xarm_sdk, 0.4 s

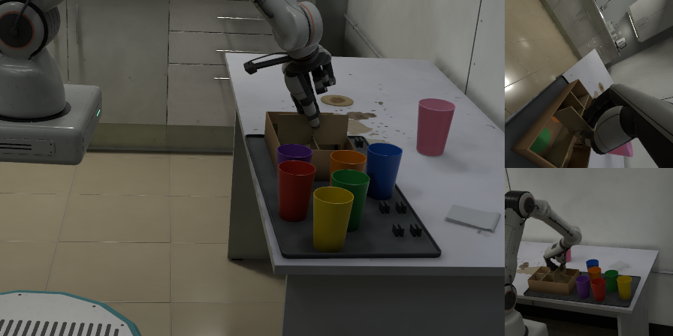R 656 117 122, 37 8 -92, -9 99 5, 13, tips 20 49 176, 33 83 178, 9 83 177, -14 60 83, -32 59 76. Camera 452 -1637 739, 4 92 -39, 100 -2 6
arm.set_servo_cartesian([656.4, 116.6, 122.2, 176.9, 22.1, -176.1])
arm.set_gripper_position(78)
arm.move_thumb(20.5, 49.1, 176.2)
arm.move_index(33.4, 82.9, 178.1)
arm.move_middle(8.9, 83.1, 177.5)
arm.move_ring(-14.5, 60.3, 83.2)
arm.move_little(-31.6, 59.2, 75.6)

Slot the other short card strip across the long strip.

arm.set_servo_cartesian([656.8, 116.7, 126.4, 177.5, 19.7, -175.8])
arm.set_gripper_position(83)
arm.move_thumb(21.5, 49.5, 176.2)
arm.move_index(33.5, 83.6, 178.2)
arm.move_middle(8.9, 83.6, 177.5)
arm.move_ring(-14.3, 57.3, 93.2)
arm.move_little(-30.1, 55.6, 83.2)
